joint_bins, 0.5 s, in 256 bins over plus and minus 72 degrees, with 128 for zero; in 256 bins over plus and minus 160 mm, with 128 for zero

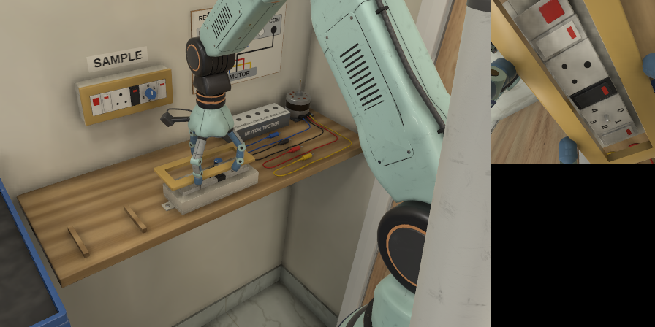R joints 16 29 100 3 45 57, 471 -142 931, -1 0 -100, 25 -97 0, 104, tips 0 -59 148, 59 34 146, -47 21 147. Torso joints 278. Base. Camera -56 456 1470, 49 -67 -56, -79 -61 5

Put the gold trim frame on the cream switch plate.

130 128 130 128 126 126 159 128 128 128 128 128 128 128 128 128 128 128 128 128
